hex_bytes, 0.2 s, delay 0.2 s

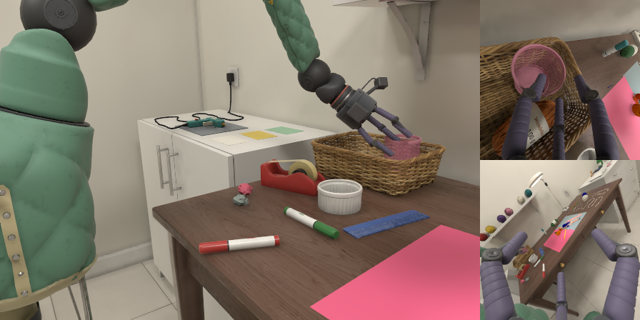R -322 4 206, 100 9 -3, -4 10 -99, 102. L 353 215 860, 74 63 -23, 39 -69 -61, 52. Camera 321, -1 27 96, 100 4 0

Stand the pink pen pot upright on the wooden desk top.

8008007FE7FF8008000017FD80080A8007FF8017E3
